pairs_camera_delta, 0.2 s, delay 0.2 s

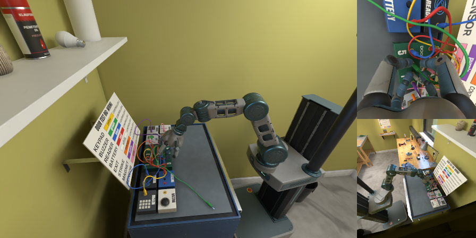R -76 184 873, -45 76 47, -68 -63 37, 30, tips 0 -25 158, 24 0 157, 0 24 157, -25 0 158. Base. Camera 1676, -1 -83 -55

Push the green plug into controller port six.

position x=-1 y=+2 z=+0 rotation rx=+0.2 ry=+0.7 rz=-1.2 grip=+1 thumb thumb_x=+0 thumb_y=-1 thumb_z=+0 index index_x=+0 index_y=+0 index_z=+0 middle middle_x=+0 middle_y=+1 middle_z=+1 ring ring_x=-1 ring_y=+0 ring_z=+0 | base forward=+0 left=+0 turn_left=+0.0
